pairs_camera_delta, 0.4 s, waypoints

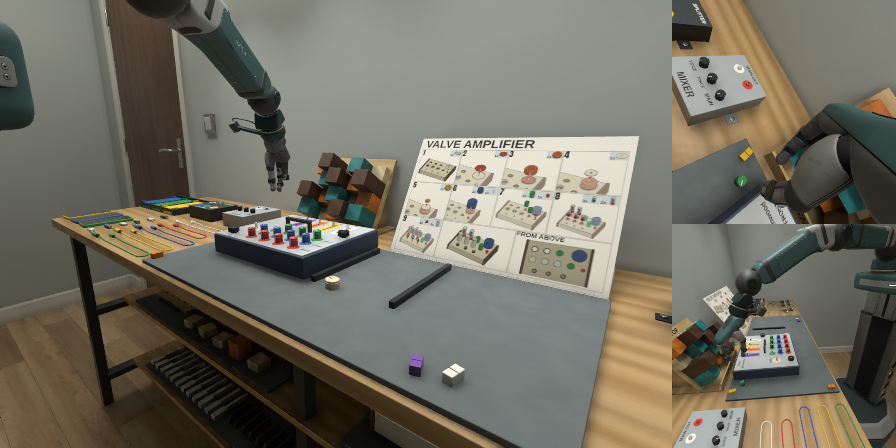R -165 -104 981, -4 100 7, 27 -6 96, 13, tips 15 27 124, 15 66 125, 6 44 74. Base. Camera 266, -1 -97 -23

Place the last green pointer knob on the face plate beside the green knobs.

position x=+1 y=+78 z=+19 rotation rx=+0.0 ry=+0.1 rz=-0.1 grip=-1 thumb thumb_x=+0 thumb_y=+0 thumb_z=+0 index index_x=+0 index_y=+0 index_z=+0 middle middle_x=+0 middle_y=+0 middle_z=+0 | base forward=+0 left=+0 turn_left=+0.0
